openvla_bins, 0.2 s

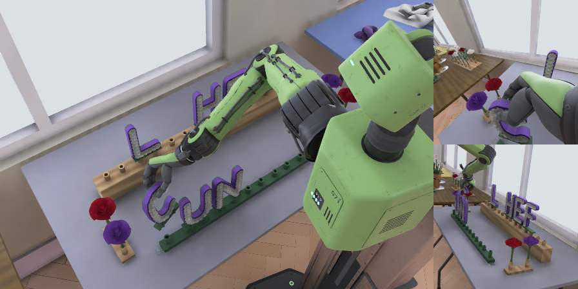R -187 135 1237, -29 93 23, -83 -36 42, 24, tips 16 25 124, 21 63 126, 4 63 125, -12 62 122. Base. Camera 2055, 1 -62 -79

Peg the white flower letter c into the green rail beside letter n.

131 125 128 127 127 129 23 128 128 128 128 128 128 128 128 128 128 128 128 104 129 110
